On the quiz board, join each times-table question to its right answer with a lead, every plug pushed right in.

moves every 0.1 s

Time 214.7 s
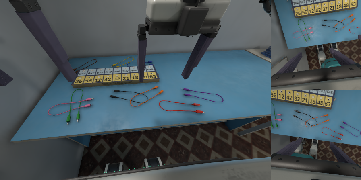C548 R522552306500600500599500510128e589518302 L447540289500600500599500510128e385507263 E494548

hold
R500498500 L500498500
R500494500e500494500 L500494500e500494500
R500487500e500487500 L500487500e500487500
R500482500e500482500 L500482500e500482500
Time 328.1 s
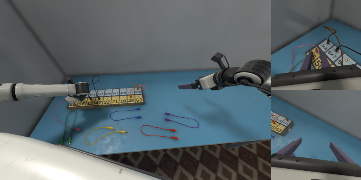C548 R581597349492576565593482532128e629548243 L392634345436572527544506590030e380554288 E514548

L518464465478502493500
L514471458471504490500
L509482455468505487500
L506491455468506484500
L504496456468506482500
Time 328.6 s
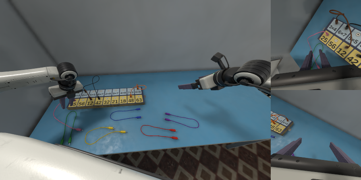C548 R581597349492576565593482532128e629548243 L398622322456589488558538572030e374546281 E514548

L502500457469507480500
L501504459471507478500
L499508459473506476500
L499511459475506475500
L498513460477506473500
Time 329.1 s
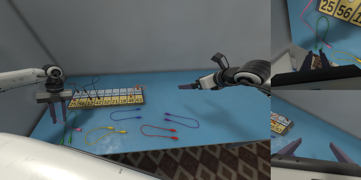C548 R581597349492576565593482532128e629548243 L398626299492583445584536541030e370545274 E514548

L497516461479505472500
L497522462481504471500
L497527465483503472500
L497528474488502479500
L498526484494501487500e508512513
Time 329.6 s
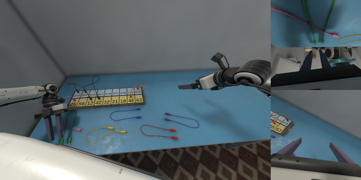C548 R581597349492576565593482532128e629548243 L396639281523559422595503530030e372551275 E514548

L499517492498500494500
L500507498500500498500
hold
hold
hold
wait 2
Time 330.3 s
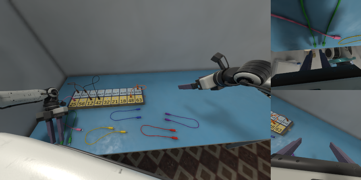C548 R581598349492576565593482532128e629548243 L396642280525557422595500530030e373553278 E514548

L499509501500503501500
L499517502500506501500
L500516502499505500500
L500511501
L500506499
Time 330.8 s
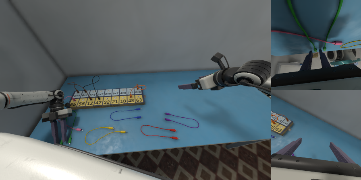C548 R581598349492576565593482532128e629548243 L396648281520557420597500524030e376557282 E514548

hold
hold
L500500501501500500470
hold
hold
